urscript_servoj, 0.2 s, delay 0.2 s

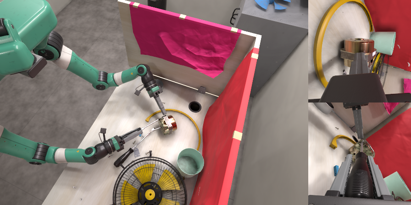R joints -21 7 89 -109 35 -117, 429 108 824, 58 81 -10, 59 -34 73, 32. L joints 28 24 90 -128 82 -143, 507 253 828, 70 -51 -50, 44 -24 87, 0. Torso joints 153. Base. Camera 641 -186 1714, -20 46 -86, 92 39 0
servoj([-0.3688, 0.1274, 1.5616, -1.9106, 0.6172, -2.0453]) # right
rq_move(154) # right
servoj([0.4874, 0.4159, 1.5683, -2.2312, 1.4248, -2.4879]) # left
rq_move(255) # left
set_torso([0.153])
set_base([0.000, 0.000, 0.0000])

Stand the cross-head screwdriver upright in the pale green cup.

servoj([-0.3686, 0.1274, 1.5624, -1.9114, 0.6176, -2.0443]) # right
rq_move(183) # right
